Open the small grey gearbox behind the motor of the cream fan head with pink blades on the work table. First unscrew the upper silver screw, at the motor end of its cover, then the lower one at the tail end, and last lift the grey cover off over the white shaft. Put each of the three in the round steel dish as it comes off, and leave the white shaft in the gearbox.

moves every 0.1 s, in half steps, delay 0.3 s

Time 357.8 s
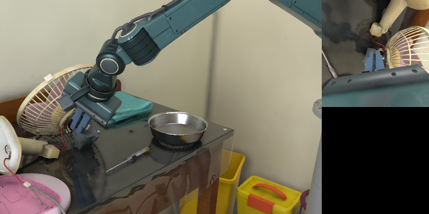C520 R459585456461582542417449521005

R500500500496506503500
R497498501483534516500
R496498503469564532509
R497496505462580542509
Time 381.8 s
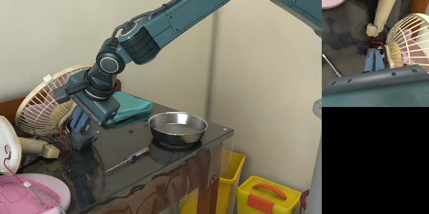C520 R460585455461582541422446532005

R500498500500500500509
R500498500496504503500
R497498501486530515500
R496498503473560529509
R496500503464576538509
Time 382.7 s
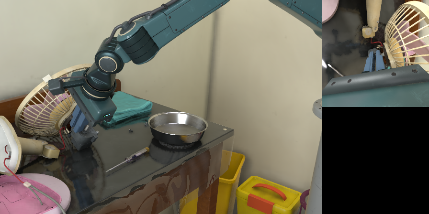C520 R459585456461582541462445574006

hold
R502502501501500498490
R502502501504494497500
R502502501516468485500
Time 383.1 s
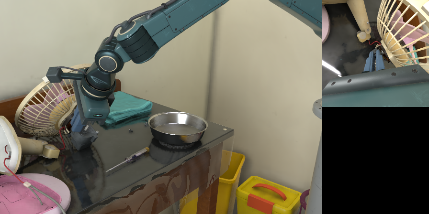C520 R459584456460582541470446579006

R503500499528440469500
R504500497536426462500
R502500496535428464500
R502498496523454476500
R501498498509482491500
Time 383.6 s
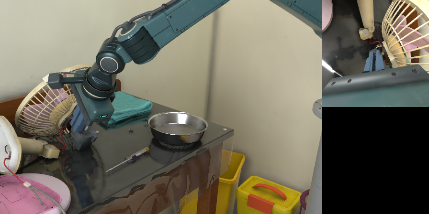C520 R459585456460582541437443552005

hold
R500498500500500500500
hold
hold
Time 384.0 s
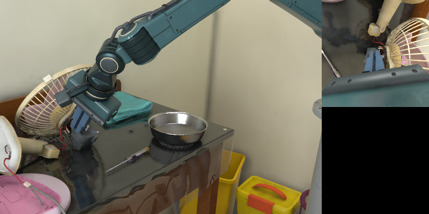C520 R459585455460582541422446532005

R500498500500500500509
R500498500496504503500
R497498501486530515500
R497498501473560529500
R497500501465574536509
R499500502465572536509
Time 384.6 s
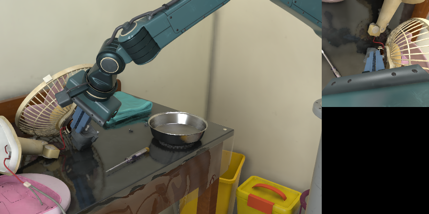C520 R459585455460582541424446536005

R499500502477546524509
R499502502491518509509
hold
hold
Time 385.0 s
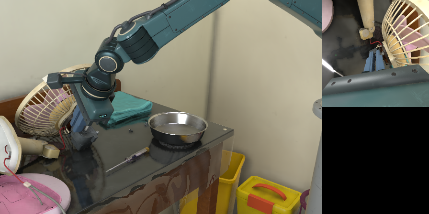C520 R459585456461582541466445577006

R500502500500500500490
R500502500504496497500
R502502501516470485500
R503500499528440469500
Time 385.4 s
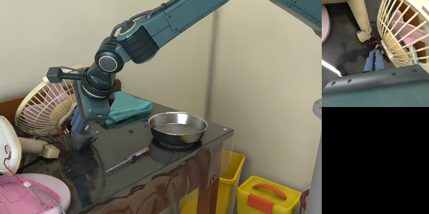C520 R459585456461582541470446579006

R503500499536426462500
R503498499535428464500
R503498499522452477500
R501498498509482491500
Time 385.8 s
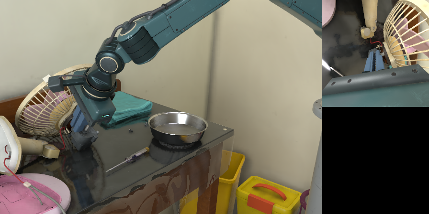C520 R459585455461582542431444546005

hold
R498498499500500500500
hold
R500498500500500500509
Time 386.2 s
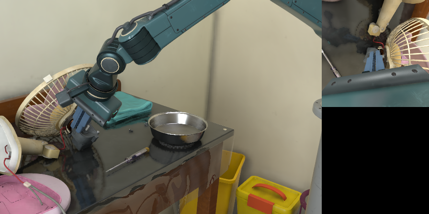C520 R460585455461582542422446532005

hold
R500498500496506503500
R500498500485530517500
R499498502472558531500
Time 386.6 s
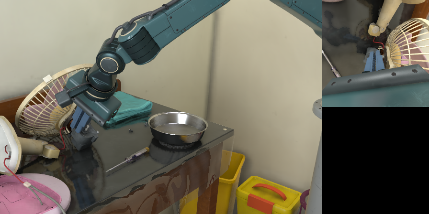C520 R459585455461582542422446532005

R497500501465574536509
R496500503466572534509
R498500504477548524509
hold
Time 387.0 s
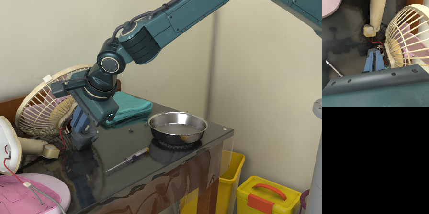C520 R459585456461582541449443564006

hold
R500502500
R500502500500500500490
hold
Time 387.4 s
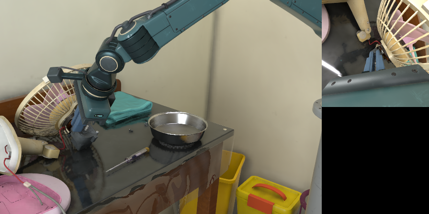C520 R459585456460582541470446579006

R500502500504494497500
R500502500515470483500
R503500499528442469500
R503500499536426462500
R504498497535428464500
R503498499523452476500
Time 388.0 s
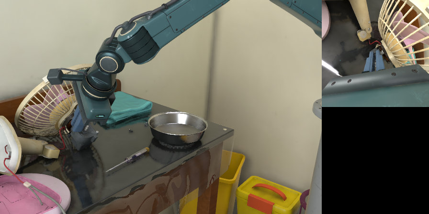C520 R459585456461582541455444569006

R501498498
hold
hold
hold
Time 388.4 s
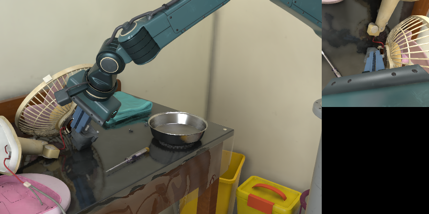C520 R460585456461582541422446532005

hold
R500498500500500500509
R500498500498504504500
R500498500485530517500
R497500501472558531500
R497500501464574538509
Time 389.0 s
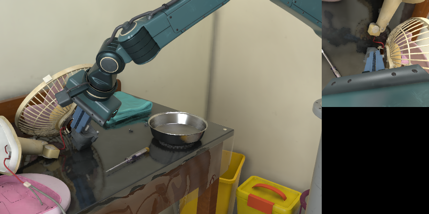C520 R460585456461582541423446533005

R497500501466572534509
R499502502478546523509
R499502502491518509509
hold
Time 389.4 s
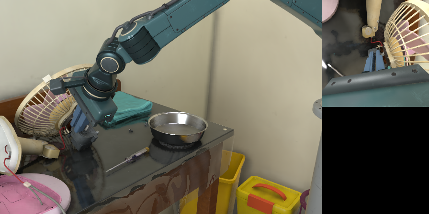C520 R459585456460582541456443569006

hold
R501502503500500500490
R502502501504496497500
R502502501515470483500
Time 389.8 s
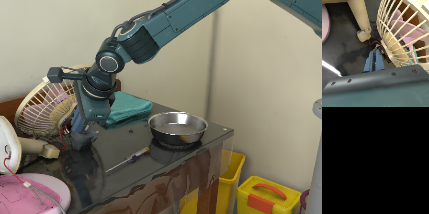C520 R459585456460582541470446579006

R501500498528440469500
R503500499536424462500
R504498497535428464500
R501498498523454476500
R499498497509482491500
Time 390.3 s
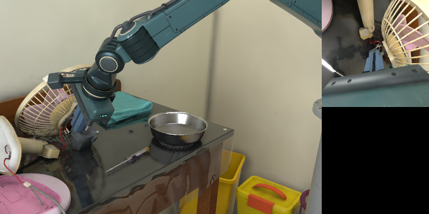C520 R459585456460582541442443559005

hold
hold
R500498500500500500509
R500498500496504503500
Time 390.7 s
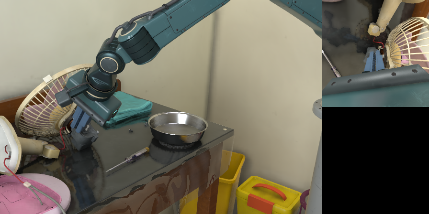C520 R460585455461582542422446532005

R500498500486530515500
R497498501473558529500
R497500501464574538509
R496500503465572536509
R498502504477548524509
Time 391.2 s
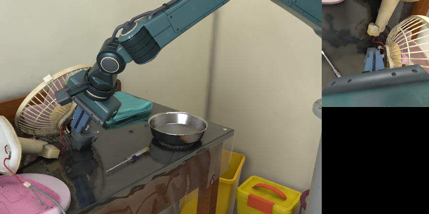C520 R459585455461582542437443553006

R499502502491518509509
hold
hold
R502502501500500500490
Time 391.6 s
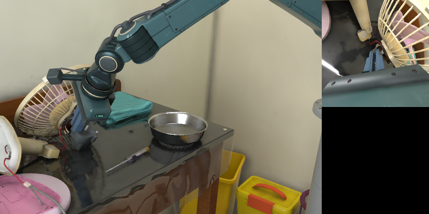C520 R459584456460582541470446578006

R502502501504496497500
R502502501515470483500
R501500498528442469500
R503500499536426462500
R504498497535428464500
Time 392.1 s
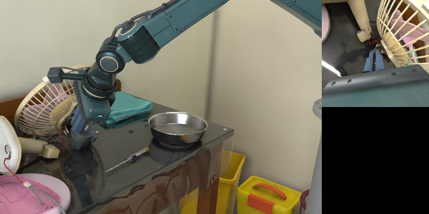C520 R459585456461582541461444573005

R503498499522454477500
R501498498509482491500
R498498499501496498500
hold
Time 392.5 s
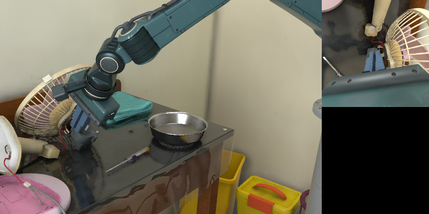C520 R460585456461582542424446535005

hold
R500498500500500500509
R500498500498506504500
R500498500486532515500
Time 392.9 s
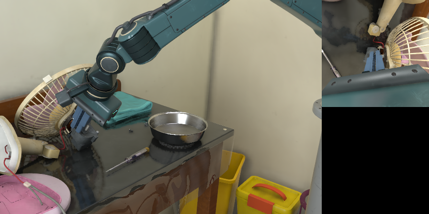C520 R460585455461582541422447532005

R497500501472558531500
R497500501464574538509
R499502502465572536509
R499502502478548523509
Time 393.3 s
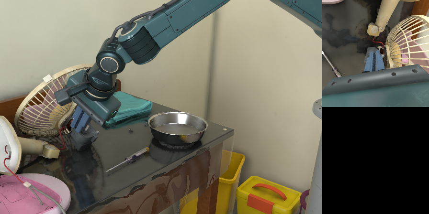C520 R459585455461582541437443552006

R499502502491518509509
hold
R501502503500500500500
R501502503500500500490
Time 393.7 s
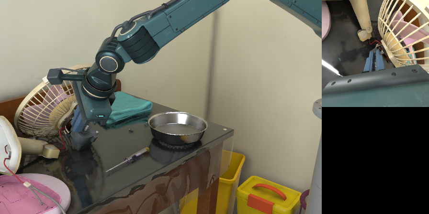C520 R459585456461582541469446578006

hold
R500502500504496497500
R500502500517470484500
R501500498528440469500
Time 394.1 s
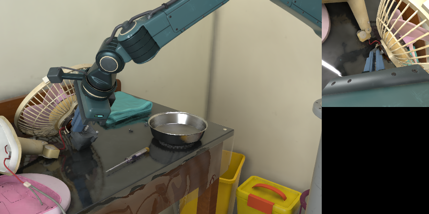C520 R459585456460582541469446578006

R503500499536424462500
R504498497535428464500
R503498499523454476500
hold
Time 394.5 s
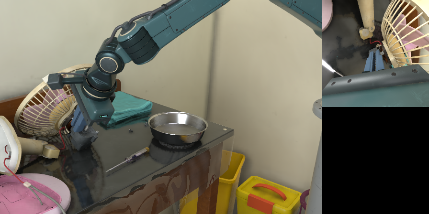C520 R459585456461582541442443558005

hold
hold
R498498499500500500509
R498498499496504503500
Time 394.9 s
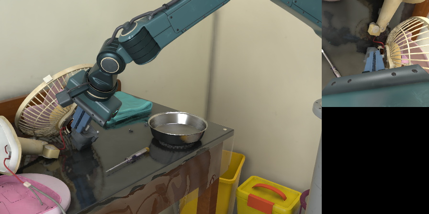C520 R460585456461582542422447532005

R500498500486530515500
R499498502472558531500
R499500502464574538509
R499502502465572536509
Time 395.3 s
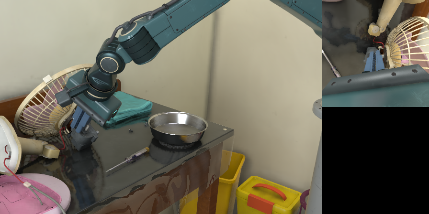C520 R460585455461582541424446535005

R499502502478548523509
R499502502491518509509
R499502502
hold
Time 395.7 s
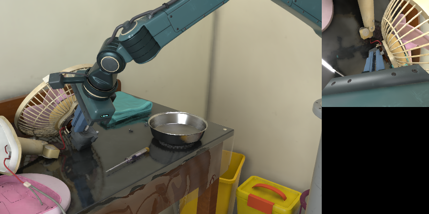C520 R459585456460582541466445576006

R499502502501500498490
hold
R499502502504494497500
R502500501516468485500
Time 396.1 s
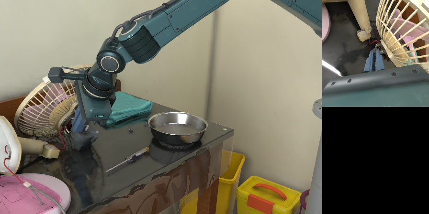C520 R459585456461582541469446578006

R503500499530440470500
R503500499536426462500
R502498496534428463500
R501498498522454477500
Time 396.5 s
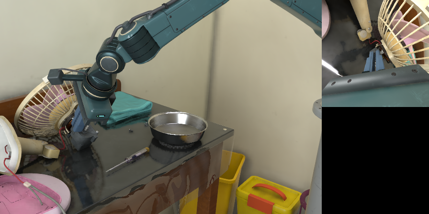C520 R459585456460582541455443569005

R501498498
hold
hold
R500498500500500500509
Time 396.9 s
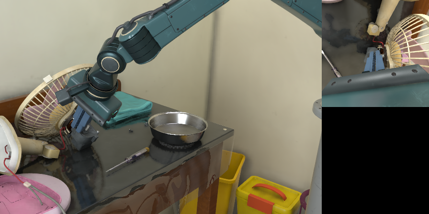C520 R460585456460582542422446531005

R500498500497504501500
R498498499484530515500
R497500501472560531500
R497500501465574536500
R499500502465572536509
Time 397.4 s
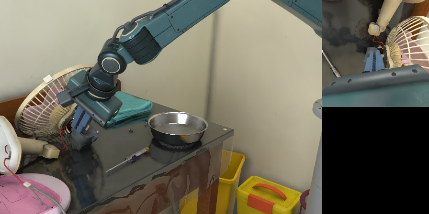C520 R460585456461582541424446535005

R499502502478546523509
R499502502493518510509
hold
R501502503500500500500
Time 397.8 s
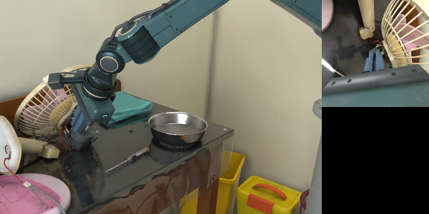C520 R459585456460582541467446577006

R501502503501500498490
hold
R500502500502494496500
R500500500514468485500
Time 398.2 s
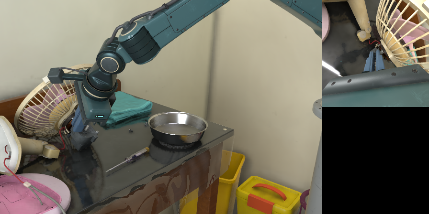C520 R459585456460582542469446578006

R501500498528440469500
R503500499536426462500
R503498499535430464500
R501498498522454477500
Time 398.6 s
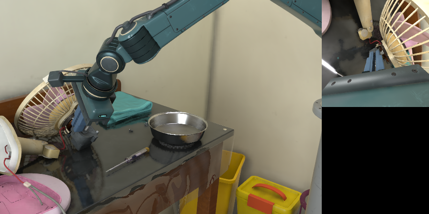C520 R459585456461582541447443563005

hold
hold
hold
R501498498500500500509
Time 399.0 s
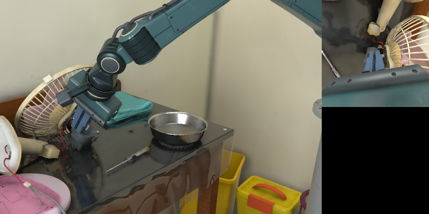C520 R460585456460582542422446531005

R500498500497504501500
R500498500486530515500
R497500501472560531500
R497500501464574538500
R498502504465572536509
R499502502478546523509
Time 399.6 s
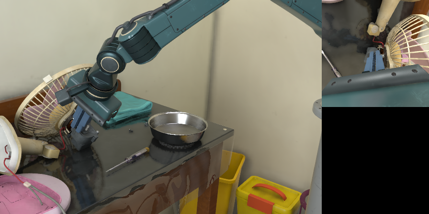C520 R460585456460582542431444546005

R499502502491518509509
hold
hold
R501502503501500498490
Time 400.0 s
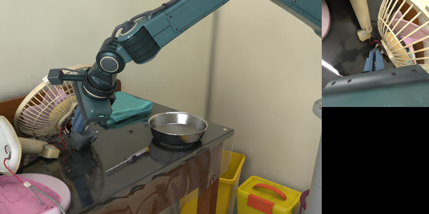C520 R459585456460582541468446578006

R501502503504496497500
R502500501516470485500
R503500499528440469500
R501500498536424462500
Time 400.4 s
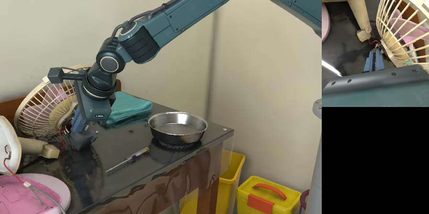C520 R459585456460582541468445577006

R501498498534428463500
R501498498523454476500
hold
hold
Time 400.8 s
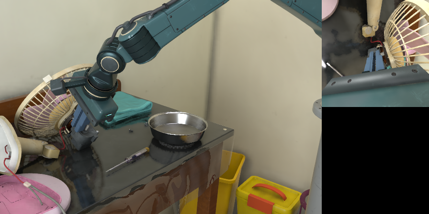C520 R460585456460582541431444545005

hold
R501498498
R501496498
R502496496
hold
R501496498
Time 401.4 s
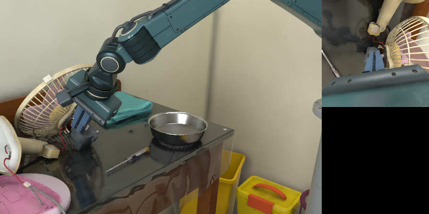C520 R460584456461582542421447531005

hold
hold
hold
R502500501
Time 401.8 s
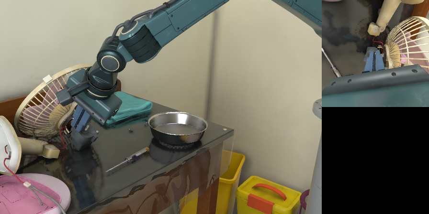C520 R460584455461582542422446531005

R503498499
R503496499
R501496498
hold
hold
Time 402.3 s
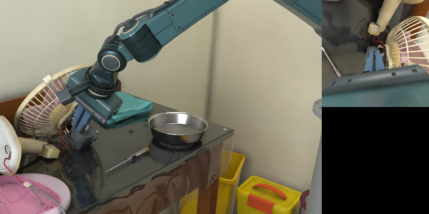C520 R460583455461582542422446531005

hold
R509486495
R520472490
R541462493493508501500
R560464505484518501500
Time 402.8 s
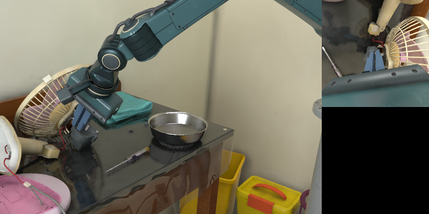C520 R461581454460582542422446531005

R574470518472534502500
R576482526464546500500
R573490529462554501500
R569496531462556500500
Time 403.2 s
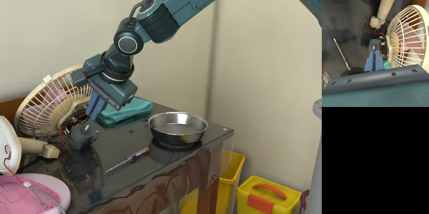C520 R472575455465586537427450547005

R563500530464556496500
R561502530465560494500
R561502530468560493500
R563502530471560491500
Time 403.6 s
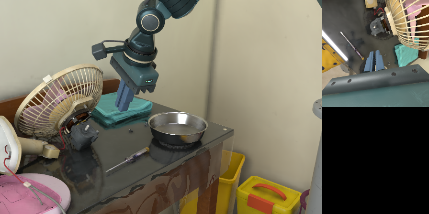C520 R487574462477594524453467582005

R568502535472562489500
R569504536476560486500
R566512534479552488500
R557522530486540489500
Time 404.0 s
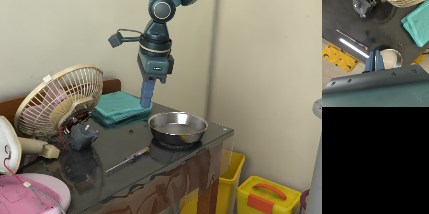C520 R500574468491599510493489599005

R535528519492524494500
R515528510497508496500
R503518504
R500506500
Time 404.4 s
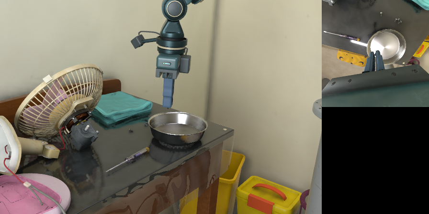C520 R512578474500600500522500598005

hold
R500500500
R499502502
R496516503
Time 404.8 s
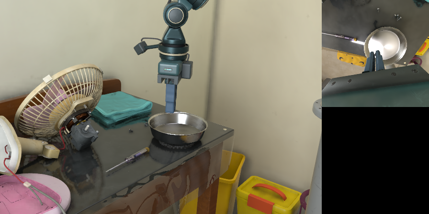C520 R512580475500600500522500597005

R493534505
R493554505
R494562504
R497552501
R499534502
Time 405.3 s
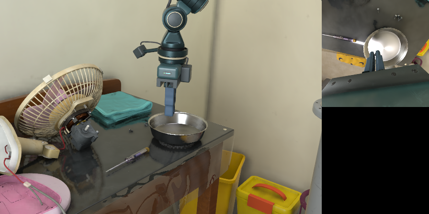C520 R511587475500600500522500597005

R500518500
R500510500
hold
R500502500
